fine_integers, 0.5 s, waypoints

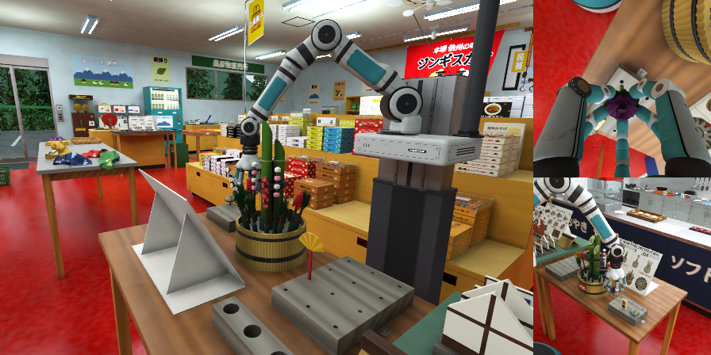R 467 -360 886, 0 -1 -100, 95 -31 1, 40, tips 0 -29 145, 28 -9 145, 16 22 145, -16 22 145, -27 -9 145. Base. Camera 1084 579 1190, -58 -78 -22, -80 59 2
46745,-36010,88597,25363,18396,-17,3976,0,-2860,14477,2809,-872,14497,1643,2234,14504,-1566,2238,14464,-2680,-878,14535,0,0,0

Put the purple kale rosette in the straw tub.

41512,-24649,97531,24899,17187,67,2489,0,-631,13298,-319,100,12512,-227,-353,12526,175,-304,12582,529,179,12439,3,-17,0
